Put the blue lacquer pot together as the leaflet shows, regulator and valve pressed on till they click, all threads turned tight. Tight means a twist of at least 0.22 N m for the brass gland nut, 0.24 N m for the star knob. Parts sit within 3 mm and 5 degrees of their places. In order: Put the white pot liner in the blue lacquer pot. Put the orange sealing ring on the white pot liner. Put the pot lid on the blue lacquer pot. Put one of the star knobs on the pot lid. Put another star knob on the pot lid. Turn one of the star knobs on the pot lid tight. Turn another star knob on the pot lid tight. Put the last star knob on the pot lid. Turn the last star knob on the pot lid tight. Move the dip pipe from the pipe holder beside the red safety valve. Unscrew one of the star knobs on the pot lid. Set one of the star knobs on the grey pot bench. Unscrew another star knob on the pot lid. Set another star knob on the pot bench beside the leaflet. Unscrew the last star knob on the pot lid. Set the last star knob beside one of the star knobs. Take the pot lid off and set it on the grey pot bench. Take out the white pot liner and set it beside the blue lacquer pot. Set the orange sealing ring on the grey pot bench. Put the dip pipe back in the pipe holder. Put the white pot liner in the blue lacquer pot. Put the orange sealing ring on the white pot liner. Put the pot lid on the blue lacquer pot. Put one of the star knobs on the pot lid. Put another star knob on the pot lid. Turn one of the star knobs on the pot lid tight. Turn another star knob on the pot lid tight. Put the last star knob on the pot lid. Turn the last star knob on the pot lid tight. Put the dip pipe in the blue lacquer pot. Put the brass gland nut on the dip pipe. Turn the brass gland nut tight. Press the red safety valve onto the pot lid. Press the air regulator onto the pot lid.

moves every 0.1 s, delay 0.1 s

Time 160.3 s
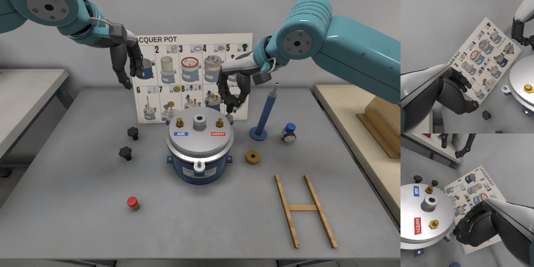C550 R518576344500600500436500577028t516525625i522569626m504567625e597545292 L458560345499600500482500402034t515478624i521429626m504429625e390521285 E500550

R500504499
R499504500
R500505500
R500504500t501518495i499487496m500495498
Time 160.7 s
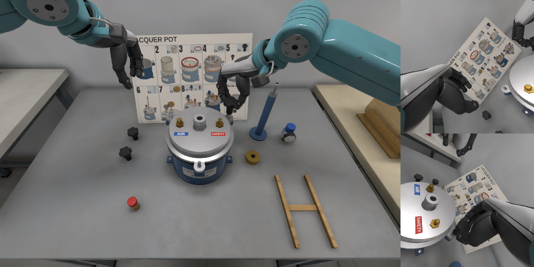C550 R518578344501600500436501577028t516525625i522569626m504567625e596546292 L458560345499600500482500402034t515478624i521429626m504429625e390521285 E500550

R500504500
R500505500
R500505500
R500505500
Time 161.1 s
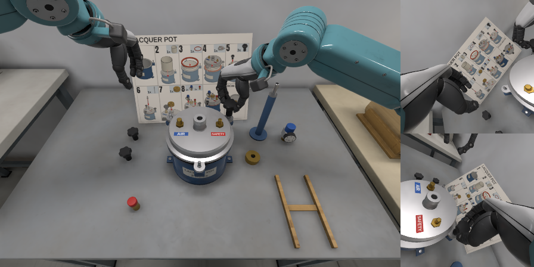C550 R518580344501600500436501577028t516525624i521569625m504567625e597547292 L458560345499600500482500402034t515478624i521429626m504429625e390521285 E500550

R500504500
R500503500
hold
hold
R500501500500508500500
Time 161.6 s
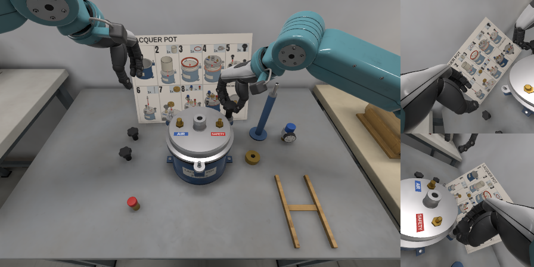C550 R518581344501600500436500577028t515525624i521569625m504567625e597547292 L458560345499600500482500402034t515478624i521429626m504429625e390521285 E500550

R500501500500518500500
R499502501500533500500
R499502501500546500500e478496512
R499502501500553500500
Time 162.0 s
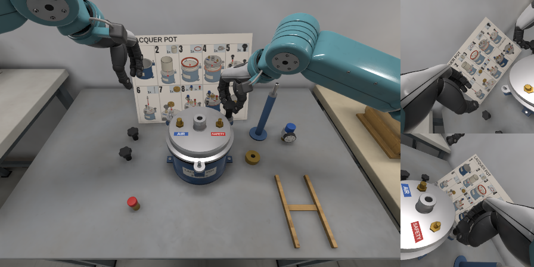C550 R518581345500600499475501597028t514524624i521568625m504567625e592547295 L458560345499600500482500402034t515478624i521429626m504429625e390521285 E500550

R500502502501555500500
R500502502500555500500e457488517
R500502502500551499500e459473515
R500501502501533499500
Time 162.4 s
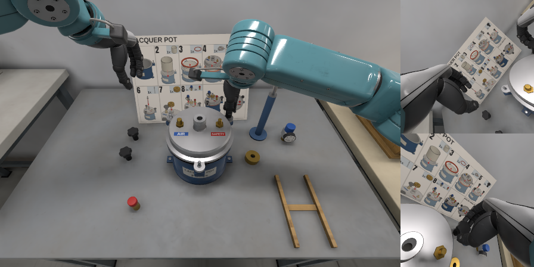C550 R518581345499600499542501591028t513524624i521567625m504567625e576541302 L458560345499600500482500402034t515478624i521429626m504429625e390521285 E500550

R500501501501513499500t505519495i499490497m500496499
hold
hold
L497508502500503500500t500502500i500497500m500497500
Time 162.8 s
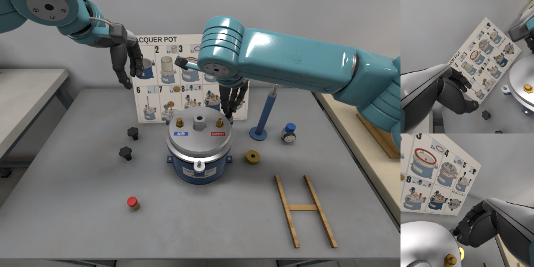C550 R518581345500600500559500581028t514524624i521568625m504567625e573540302 L458560345499600500482500402034t515478624i521429626m504429625e390521285 E500550

L493517504500506500500t500508500i500492500m500491500
L488529506500510500500t500508500i500491500
L484537507500513500500
L481543508499515500500t500503500
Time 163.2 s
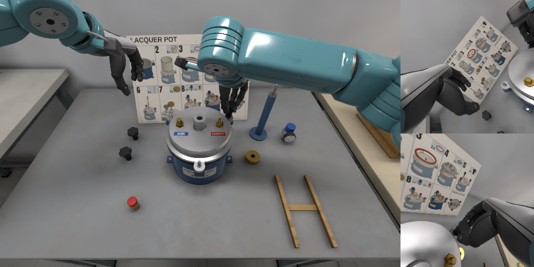C550 R518581345500600500559500581028t514524624i521568625m504567625e573540302 L453571347499600500469500405050t515485624i521420626m504420625e385528282 E500550

L480546508500517500500
L480547509500517500500
L480547508500517500500e493518493
Rt506519495e500496500 L482543508500515500500
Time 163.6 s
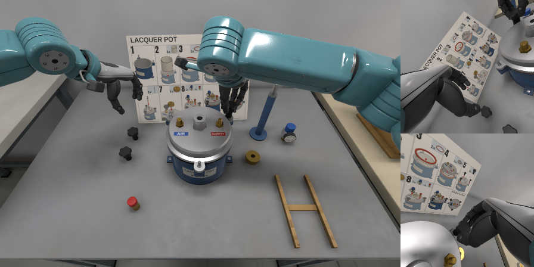C550 R518581345500600500559500581028t514524624i521568625m504567625e573540302 L445590350499600500447500415052t515486624i521420626m504420625e381537279 E500550

L485538507500512500500
L490531505500509500500
L495526502500505500500
L498520501
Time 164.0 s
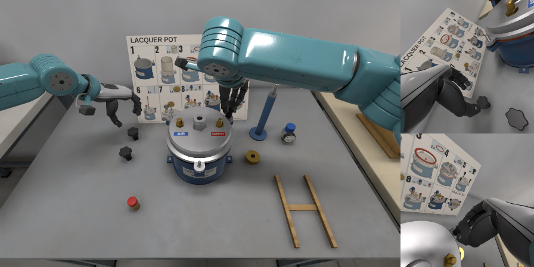C550 R518581345500600500559500581028t515524624i521568625m504567625e573539302 L441603352499600500436500423052t515486624i521420626m504420625e381543279 E500550

L499517501
L499511501500500500500
hold
hold
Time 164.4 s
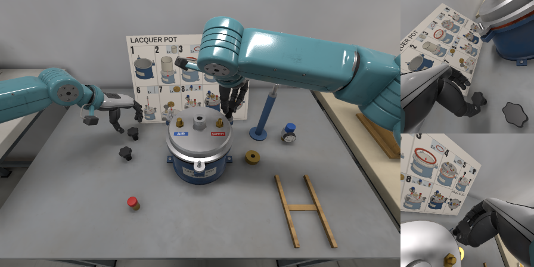C550 R518581345500600500559500581028t515524624i521568625m504567625e573539302 L440609353500600500436500424052t515486624i521420626m504420625e382545279 E500550

hold
hold
L500505500t500495500i500505500m500505500
L501510500
L501514500t500496500i500502500m500501500
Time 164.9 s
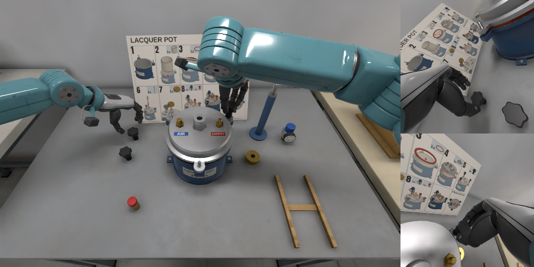C550 R518581345500600500559500581028t515524624i521568625m504567625e573539302 L440611352500600500435500424045t515483624i521423626m504424625e382546279 E500550

L500515501t501488498i500507499m500503499
L500514501t500499500i500501500m500501500
L500513500
L500508500t499505501
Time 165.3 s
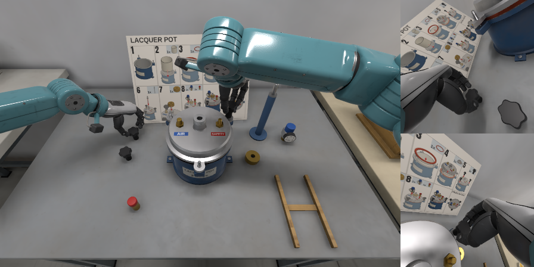C550 R518581345500600500559500581028t515524624i521568625m504567625e573539302 L441616352500600500435500424039t515479624i521426626m504425625e383548279 E500550

Li500499500
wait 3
R500502502t502510498i500494499m500498500 Lt500494500i500506500m500505500
Rt501500500i500499500m500499500e500495500
Rt500499500i500501500m500501500 Li500506500m500505500
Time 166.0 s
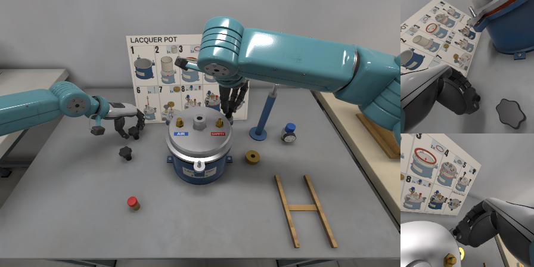C550 R518581345500600500559500581030t515523624i521568625m504567625e573538302 L441617352500600500435500424034t515478625i521429626m504428625e383549279 E500550

R500500502t500499500i500502500m500502500e500491500 Lt500495500i500506500m500505500
R500493501t501499500i500503500m500503500e500484500 Lt500500499i500501500m500505500
R500484501t501498500i500503500m500503500e501477499 L500499500t500496499i500503499m500501499
R502476501500499500500t501496500i500504500m500506500e503470497 L499492500t501489497i500506498m500502499
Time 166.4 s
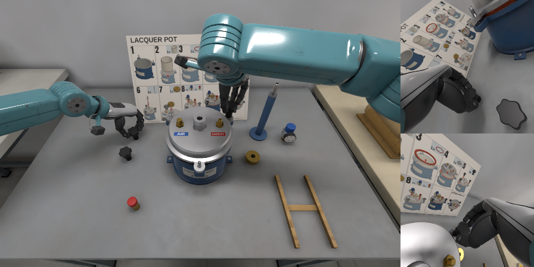C550 R518578345500600500559499581035t515520625i521571625m504570625e573532302 L441617352500600500435500424031t515477624i521432626m504432626e383549279 E500550

R504473500500497500500t500497500e505466495 L501482500t501482496i500510497m501503498
R510476499500493500500t500499500i500503500e514470492 L505474499500499499500t501482495i499510497m501505498e497487499
R516483499499488500500e524482490 L510470498500497500500t501483496i499511497e499484501
R522488500499485500500m501501500e532491488 L519465496500495500500m500506498
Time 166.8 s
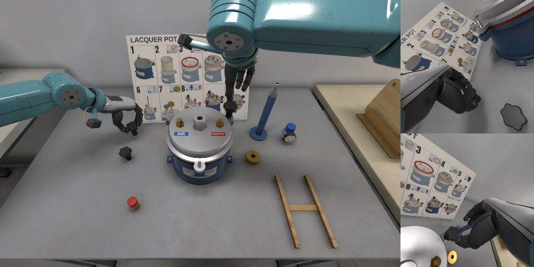C550 R522569345501600500551499586042t515518625i521575625m503575625e579520299 L442607352500600500437500422028t515475624i521432625m504431625e382544279 E500550

R524492500500483500500 L529462494500492500500
R524493500500482500500 L534460494500491500500
R524492500500482500500e536507484 L536459493500490500500
R524492500500483500500 L537460492500490500500
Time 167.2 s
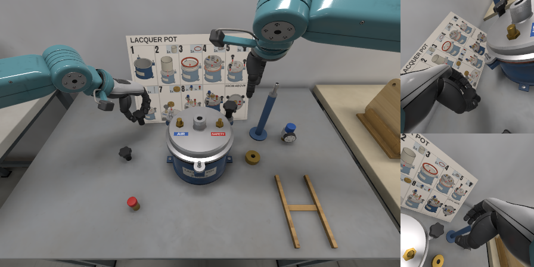C550 R534564345501600500524499597042t515518625i521575625m504575625e594521293 L458588349500600500449500414028t515475624i521432625m504431625e386537283 E500550

R524493500500483500500 L537460492500490500500
R524493500500483500500 L536461493500490500500e523477517
R524492500500483500500 L534464493500491500500e525476516
R523492500500483500500 L529478494499492500500
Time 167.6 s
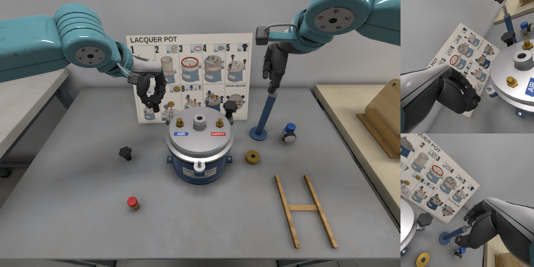C550 R544561345501600501499499600042t515518625i521575625m504575625e606523285 L472573346500600500461500408028t515475624i521432625m504431625e395528290 E500550

R521493501500485500500 L522492495500494500500
R517496501499488500500 L512506498500497500500
R511497500500492500500 L505513499
R505498500500496500500 L500512500
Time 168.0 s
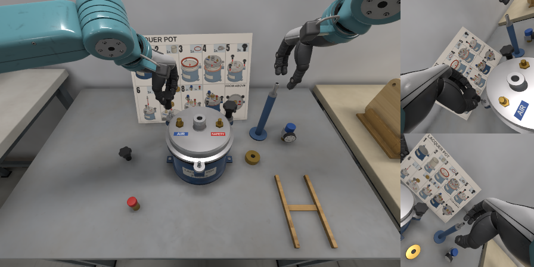C550 R550559345501600501483499599042t515518625i521575625m504575625e613525279 L477575345500600500465500406028t515475624i521432625m504431625e400528293 E500550

hold
R500500500
L500500500
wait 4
L500501499500499499500
L500502499
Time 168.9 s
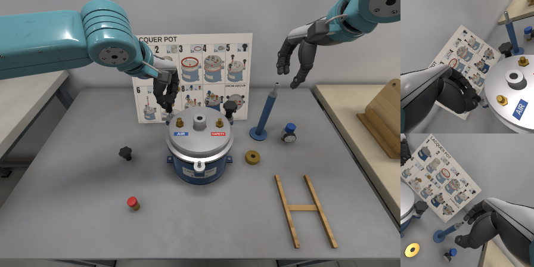C550 R550559345500600500483500599042t515518625i521575625m504575625e613525278 L477576345500600500465500406028t515475624i521432625m504431625e400528293 E500550

L500503499
L500504500
L500505500
L500505500
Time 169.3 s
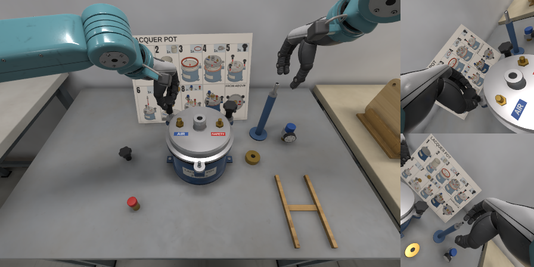C550 R550559345500600500483500599042t515518625i521575625m504575625e613525278 L477577344501600500466500406028t515475624i521432625m504431625e400529293 E500550

L500505500
L500504500
L500504500t503484496
L500505500
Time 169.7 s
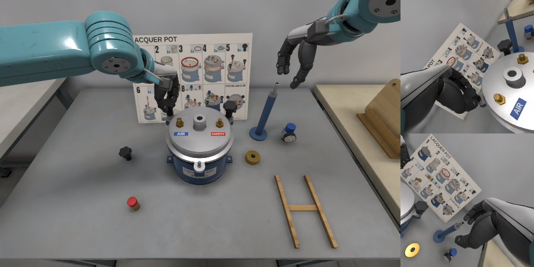C550 R550559345500600500483500599042t515518625i521575625m504575625e613525278 L477580344501600500466500406028t515475624i521432625m504431625e400530293 E500550

L500505500
L500504500
hold
hold
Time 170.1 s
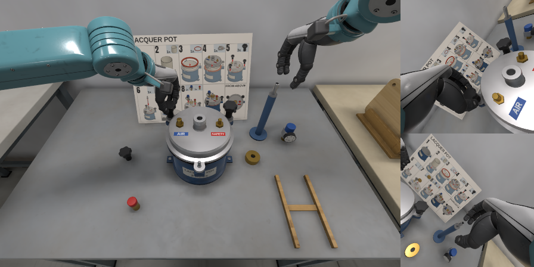C550 R550559345500600500483500599042t515518625i521575625m504575625e613525279 L477581344501600500466500406028t516475624i521432625m504431625e400531293 E500550

L500502500500508500500
L500502500500517500500
L499502500499529500500t500483496e489498493
L499502499499540501500
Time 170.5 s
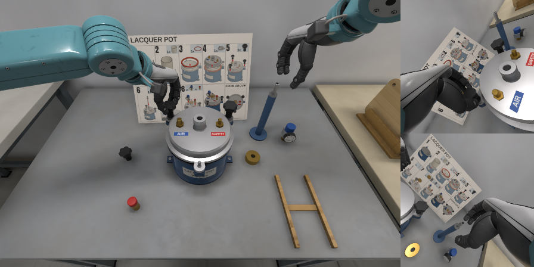C550 R550559345500600500483500599042t515518625i521575625m504575625e613525279 L477581344500600499439500421028t517475624i521432625m504432625e397531292 E500550

L499502500500544500500
L499502500500544500500
L499502500500545500500
L499503501500548500500
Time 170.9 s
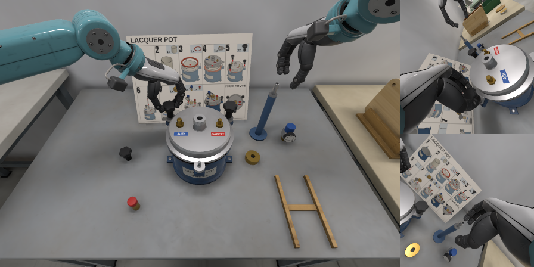C550 R550559345500600500483500599042t515518625i521575625m504575625e613525279 L477581344499600500406499465028t517475624i521432625m504432625e398536293 E500550

L498502501500547499500
L499502500500532499500t499484496
hold
hold
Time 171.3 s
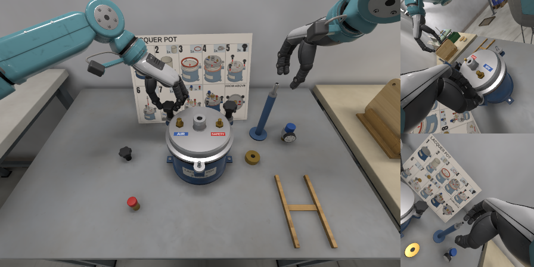C550 R550559345501600500483500599042t515518625i521575625m504575625e613525279 L476581344500600500401500510028t517475624i521432625m504431625e406540297 E500550

hold
R491503500500498500500t500498500i500502500m500502500
R480507500500497500500
R466511500500495500500
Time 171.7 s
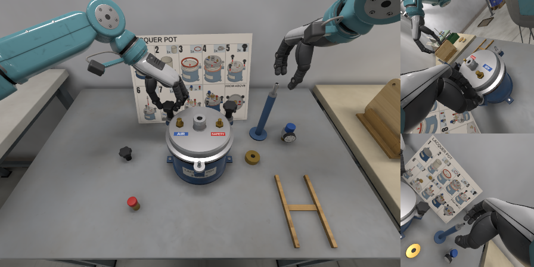C550 R544561345501600500480500598045t515517625i521577625m504577625e611525281 L476581344500600500401500510028t516475624i521432625m504431625e406539297 E500550

R456514500500493500500 Lt498484496
R450515500500492500500e472499523
R451517500500492500500
R460518500500494501500
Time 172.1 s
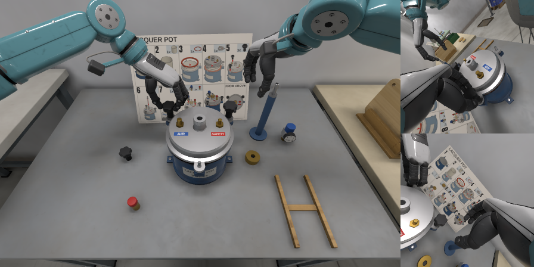C550 R527567345501600500470500595046t515517625i521577625m504577625e600525290 L476581344500600500401500510028t516475624i521432625m504431625e406539297 E500550

R472520500500496501500
R485521500500497500500 L500502501
R493522500
R498522500
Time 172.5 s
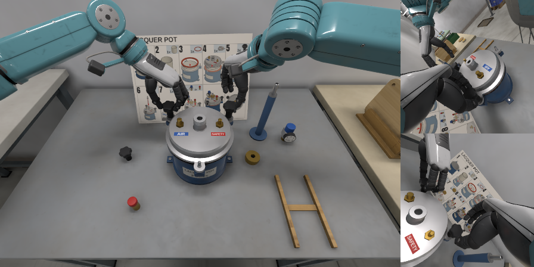C550 R519576345501600500466500594046t515517625i521577625m504577625e595530294 L476581344500600500401500510028t515475624i521432625m504431625e406540297 E500550

R500519500
R501512500
hold
hold
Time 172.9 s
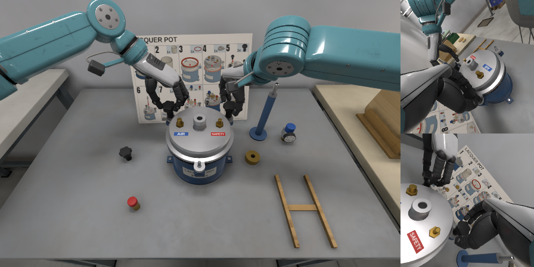C550 R518581345501600500466500594046t515517625i521577625m504577625e595533294 L476581344500600500401500510028t515475624i521432625m504431625e406540297 E500550

R500500501
Rt500504500i500498500m500497500 L500502501500502500500t499480494i500513496m500506498
R500500501500502501500t500506500i500496500m500495500 L500501501500508500500t501468488i499521493m501511497
R500500501500504501500i500496500m500495500 L501500502500516500500t502462484i499525491m501513496
R500500500500505500500t500505500i500496500m500495500 L501500502500526500500t503461483i498526490m501514495
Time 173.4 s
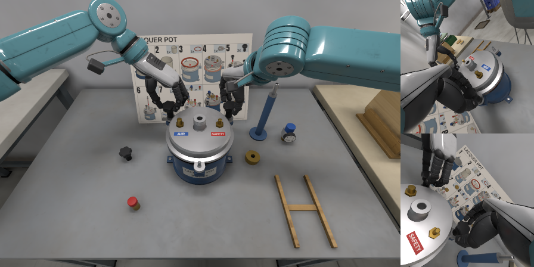C550 R518581345500600500470500595037t515521625i521573625m504572625e595533294 L476581344500600500403500526027t515474624i522433625m504431625e409540298 E500550

R500500500500505500500t500499500i500496500m500495500 L501501502500533500500
R500500501500505500500t500499500i500496500m500495500 L501501501500536500500
R500501501500507500500i500496500m500495500e494496503 L501501501501537500500i501527490
R500501501500510500500i500496500m500495500 L501501502501538500500
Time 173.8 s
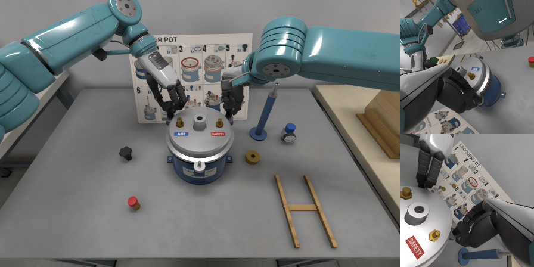C550 R518581345500600500477500597033t515520625i521569625m504568626e593532295 L476581344500600500424500565027t516474624i520433625m504432625e426539303 E500550

R500500500500513500500i500496500m500499500 L502501501500535500500
R501500500500516500500t501508499m500497499 L502501500500522501500
R500500500500520500500t502524494i500487496m500492497 L501501500500509501500t502461483i496525490
R500501500499530500500t503536487i499479492m500488495
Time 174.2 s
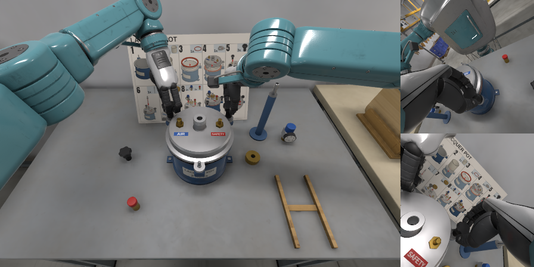C550 R518581345500600500500500600029t515523624i521567625m504566626e589531297 L476581344500600500450500586026t515474624i523434625m505431625e441536304 E500550

R500501501499540500500t503529491i499482494m500490496e465497513 L502501500500501500500
R501500501500545499500t503527491
R501500500500543499500t504531489i499481493m501489496e462489509
R501500500500528500500t505535487i499478492m501488495
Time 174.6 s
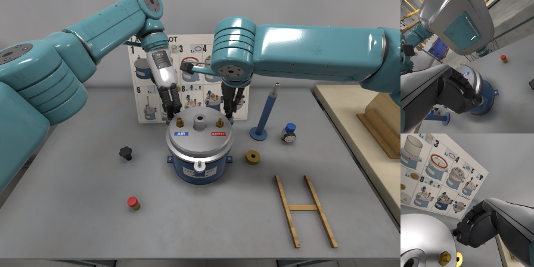C550 R519581345500600500557500582027t514524624i522566625m504566625e574529302 L476581344500600500450500587027t514474624i521433625m504431625e442536304 E500550

Rt505538484i498476490m501486494
R500500501500502500500t505535486i498478492m500487495
R500500501t504528490i498482494m500490496
Rt504527491i499483494
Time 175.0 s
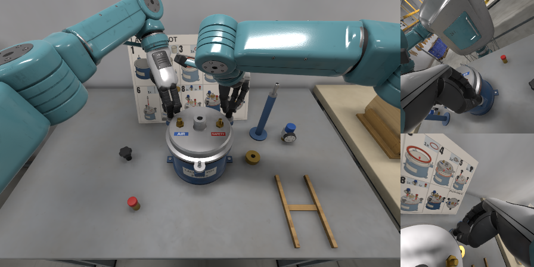C550 R519581345500600500565500576027t514524624i521567625m504566625e572529302 L476581344500600500450500587027t514474624i521433625m504431625e442536304 E500550

hold
hold
R501500501 Lt505461483m500514495
hold
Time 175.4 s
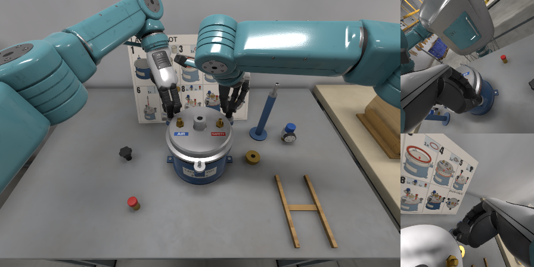C550 R519581345500600500565500576027t515524624i521567625m504566625e572529302 L476581344500600500450500587027t514474624i521433625m504431625e442536304 E500550

hold
Rt504529490i499482494 L500500500500500500500
hold
R501500501t503529490
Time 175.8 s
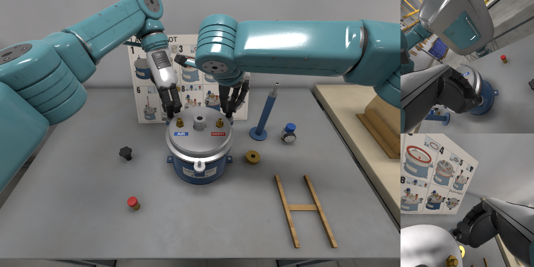C550 R518581345500600500565500576027t515524624i520567625m504565625e572529302 L476581344500600500450500587027t514474624i520433625m503432625e441536304 E500550

L501500501
R501500501500499500500t502518495i500489497m501494498 L501500501500499500500t503475492i500516495m501508497
R501500501500498500500t500503500i500498500m500499500 L502501501500497500500t500496499i500503499m500502499
R501500501500496500500t500499500i500501500m500501500 L503501500500495499500t500501500i500499500m500499500
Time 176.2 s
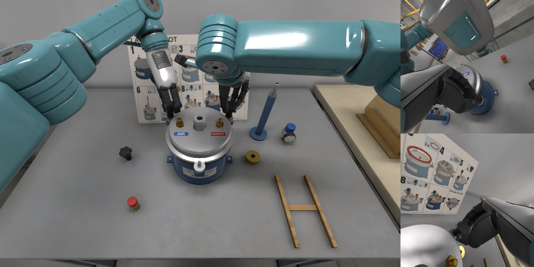C550 R519581345500600500564500577028t515523624i521567625m504565625e572529302 L476581344499600500449500586028t515475624i521432625m504431625e441536304 E500550

R500500501500494500500t500499500i500502500m500502500 L502501500500494499500t500501500i499499500m500499500
R500501500500491500500t500499500i500502500m500503500 L502501501500492500500t500501500i499498500m500498500
R500500500500486500500t500499500i500503500m500503500 L501501501500487500500t500501500i499498500m500497500
R501500500500477500500t499495500i500507500m500509500 L501500500500478500500t500508500i500493500m500493500
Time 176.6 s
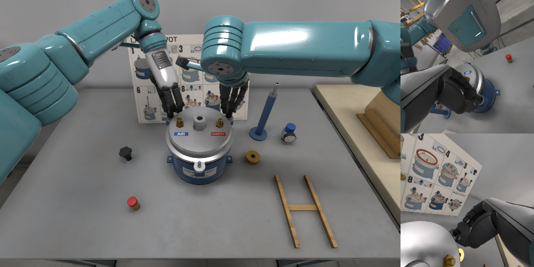C550 R518581345500600500549500587035t516520625i521570625m504569625e575528301 L476581345500600500435500576034t515478624i520429625m503428625e435538304 E500550

R500500500500463500500i500506500m500507500e533498490 L500500500500463500500i501492499
R500500500500453500500 L500500500500452500500t500505500i501494500m500497500e438509487
R500500499500448500500t500500499 L500500500500447499500t500501500i501499500
R500500499500447500500t500501500 L500499500500447499500t500499500
